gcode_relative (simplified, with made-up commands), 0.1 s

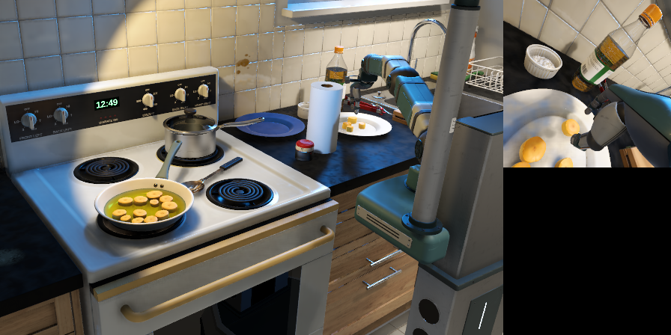R 767 -377 65, 0 -1 -100, 88 -47 0, 29, tips 15 17 124, 15 77 125, 6 43 74. Base. Camera -722 1067 725, 76 -49 -42, -53 -85 4

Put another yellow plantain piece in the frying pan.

G91 G1 X0.1 Y-0.3 Z-9.1 A0.2 B0.1 C0.1 S29.4
